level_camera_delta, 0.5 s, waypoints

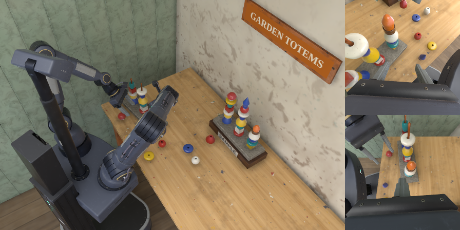R -93 1197 1066, -34 84 42, 78 0 62, 0. L -232 1267 1119, 54 83 -14, -24 0 -97, 72. Base. Camera 1428, 0 76 65, 100 0 0

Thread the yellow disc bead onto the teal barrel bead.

R498529482501492500538 L487520518500503498500 B500500500
